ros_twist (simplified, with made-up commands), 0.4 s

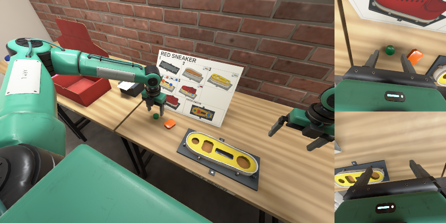R 563 -228 142, 0 0 -100, -1 -100 0, 110. L 522 324 52, 0 -1 -100, 1 -100 1, 65. Base. Camera 125 39 572, 60 32 -73, 48 -88 0

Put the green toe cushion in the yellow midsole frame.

right_twist: {linear: {x: 0.000, y: 0.000, z: 0.000}, angular: {x: 0.00, y: 0.00, z: 0.00}}
right_gripper: {position: 0.110}
left_twist: {linear: {x: 0.001, y: -0.004, z: -0.001}, angular: {x: 0.00, y: 0.00, z: 0.00}}
left_gripper: {position: 0.065}
cmd_vel: {linear: {x: 0.000, y: 0.000}, angular: {z: 0.000}}
